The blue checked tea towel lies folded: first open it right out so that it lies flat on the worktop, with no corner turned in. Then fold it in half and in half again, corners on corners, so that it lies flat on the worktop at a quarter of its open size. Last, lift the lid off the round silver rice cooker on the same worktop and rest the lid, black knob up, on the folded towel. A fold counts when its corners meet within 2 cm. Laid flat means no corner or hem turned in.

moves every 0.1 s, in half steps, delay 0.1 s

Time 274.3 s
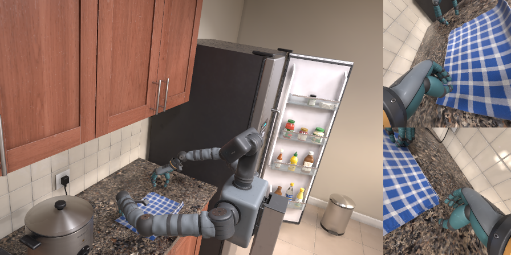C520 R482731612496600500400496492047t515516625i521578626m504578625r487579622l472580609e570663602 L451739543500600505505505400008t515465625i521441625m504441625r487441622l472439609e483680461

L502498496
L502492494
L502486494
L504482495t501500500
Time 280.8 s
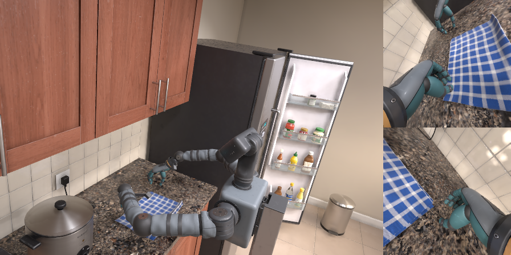C520 R476730615494600500400494502045t515518625i521577625m504577625r487577622l473579610e566666601 L454727540500600505505505400011t515466625i521440625m504441625r487440622l472438609e482674454

R518500488502484490500 L580484538508490501500t500514500i500486500m500486500r501490500l500487500e497482501
R518500488502484490500 L582486538508492501500r500490500l501491500
R515500489500484489500 L582486538506492500500
R515502489500484489500 L582488538506490500500
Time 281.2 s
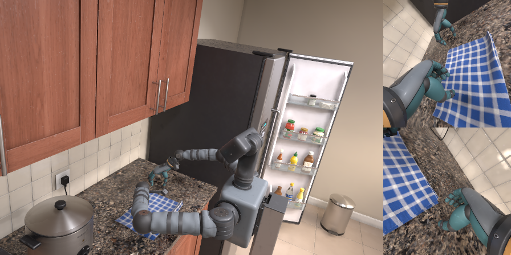C520 R480731613501600501401501490057t515511625i521583625m504583625r487583622l473585609e566666601 L471724549498599510511510401040t515480625i521425625m504426625r488427622l472423609e481670454

R516502487502484490500 L578490541509490499500l500499500
R516500487501486492500 L574496542509490499500
R510498491500492496500 L568504544506490500500
L565510547506490500500
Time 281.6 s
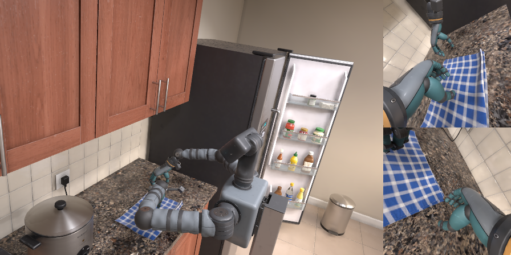C520 R483731611508600502403508479057t515511624i521583625m504583625r487583622l473585609e564666600 L489723560497599516519516403041t515482625i521425625m504425625r487424622l473422609e482673463

L562512548506490500500
R502498496 L562512548506488502500
L562512548506488502500e526526563
L562512548508490501500e530526562
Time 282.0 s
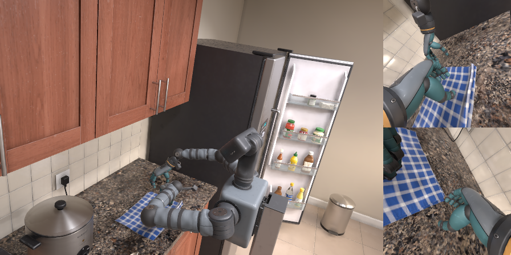C520 R483731611508600502403508479057t515511624i521583625m504583625r487583622l473585609e564666600 L503725571494598519527520406042t515482625i521425625m504425625r487424622l473422609e487679476

L563512546508490501500e535526562
L558512542506490502500
L537504526
hold
